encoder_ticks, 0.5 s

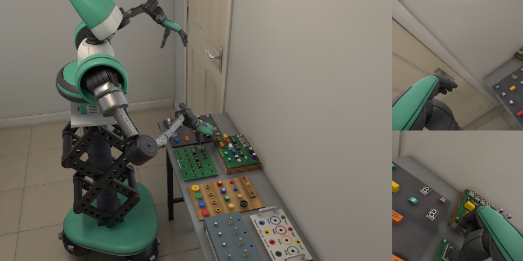R joints 29 47 -54 112 16 -62 60, 470 -149 37, 4 6 -100, 100 1 4, 21, tips 16 21 126, 15 70 125, 7 44 74, -10 40 66, -22 39 59. L joints 84 68 -50 134 75 -98 59, 401 201 390, 0 0 -100, -100 0 0, 96, tips 15 12 123, 21 -106 124, 4 -106 125, -13 -107 122, -28 -104 102. Torso joints 299. Base. Camera 29 -1479 1119, 23 77 -59, 96 -27 2
2376,2587,1438,3322,2230,1343,2734,21,16,21,126,15,70,125,7,44,74,-10,40,66,-22,39,59,2999,2816,1477,3573,2896,938,2724,96,15,12,123,21,-106,124,4,-106,125,-13,-107,122,-28,-104,102,299,0,0,2048

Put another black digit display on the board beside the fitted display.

2347,2507,1366,3431,2106,1175,2812,21,15,22,125,14,71,125,7,44,74,-10,40,66,-21,39,59,2998,2818,1476,3575,2895,939,2725,96,15,12,123,21,-106,124,4,-106,125,-13,-107,122,-28,-104,102,300,0,0,2048
